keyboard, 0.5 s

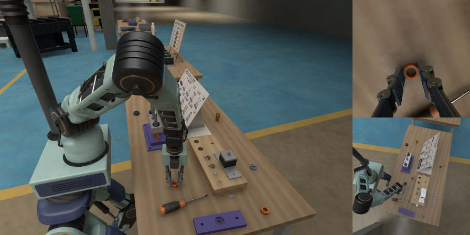R -4 675 568, 0 100 0, 100 0 -1, 27. Base. Camera 699, 0 53 85, 100 0 0

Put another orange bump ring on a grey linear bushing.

> a1 r40 w2 x11
